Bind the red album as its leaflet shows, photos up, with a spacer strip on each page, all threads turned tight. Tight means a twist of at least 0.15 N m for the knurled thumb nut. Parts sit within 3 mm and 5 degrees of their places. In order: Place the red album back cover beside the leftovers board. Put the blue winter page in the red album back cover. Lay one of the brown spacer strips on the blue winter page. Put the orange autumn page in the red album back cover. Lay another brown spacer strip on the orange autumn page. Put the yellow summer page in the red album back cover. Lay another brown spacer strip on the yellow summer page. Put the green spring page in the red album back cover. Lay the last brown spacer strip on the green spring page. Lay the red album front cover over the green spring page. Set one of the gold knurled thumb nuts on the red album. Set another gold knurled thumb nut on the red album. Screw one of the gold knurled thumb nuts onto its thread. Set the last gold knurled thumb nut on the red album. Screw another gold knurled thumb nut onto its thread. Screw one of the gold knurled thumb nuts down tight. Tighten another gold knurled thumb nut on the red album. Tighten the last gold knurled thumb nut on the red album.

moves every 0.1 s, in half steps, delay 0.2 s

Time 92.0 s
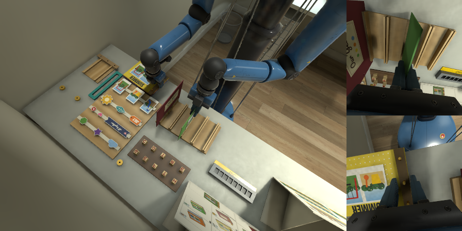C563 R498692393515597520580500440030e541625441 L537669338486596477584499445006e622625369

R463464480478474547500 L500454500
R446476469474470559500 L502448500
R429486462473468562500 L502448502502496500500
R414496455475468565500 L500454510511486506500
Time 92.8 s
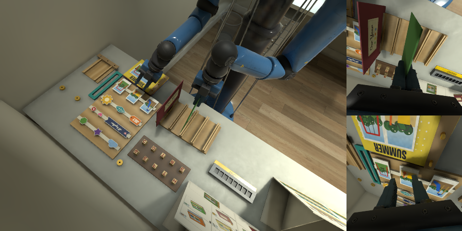C563 R473682380445582483581547465036e551624454 L537651342483598487591511459006e619625369

R436480461474460557500 L495496568553458501500
R450476473475460553500 L493498570552460494500
R462474486476458549500 L489498567551462488500
R475470502476458547500 L486496561549462484500
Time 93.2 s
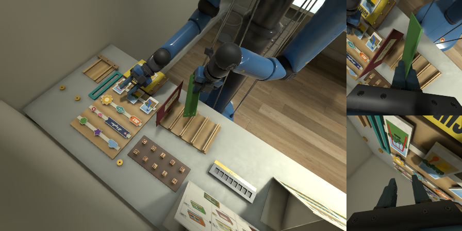C563 R455678369426541447560576476036e552624452 L536650358479595522598521503006e618625368

R487466516477458543500 L483494554548464480500
R499460530479458539500 L478494549547466475500
R511454546481458539500 L473492542543466471500
R518452560481458539500 L466490537542468468500
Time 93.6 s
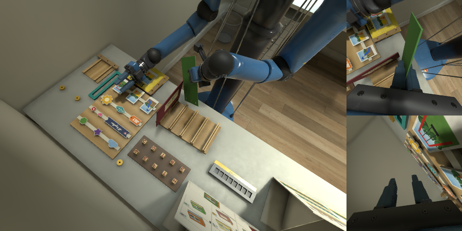C563 R452672371437511423542588478036e551624448 L533649369482587546595503531006e615624367

R529446572481456541500 L459490528538468466500
R538440579483454544500 L450490520537468461500
R542440574484452546500 L439488512538468456500
R546442562488448547500 L428486504539468450500
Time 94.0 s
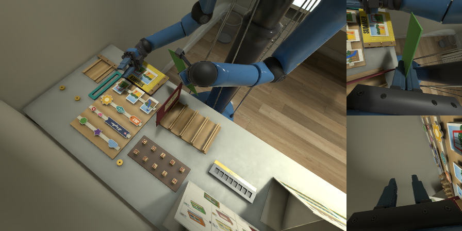C563 R458660388470482406519595476036e541625444 L523647376489571570578462550006e602622362

R538452539491450541500 L420484495535468445500
R525466510493460529500 L415484488534470443500
R513480496495476517500 L421486485533474447500
R507490495 L433490487533478451500
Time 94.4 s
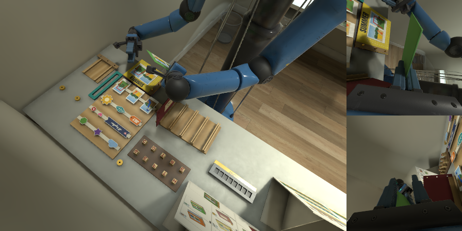C563 R466650397510473404501596473036e527623446 L506644376497551586542423548006e582614354

L447492489530482456500
L464494494524486465500
L482496499516490476500
R500500500500498500500 L494498499508494489500
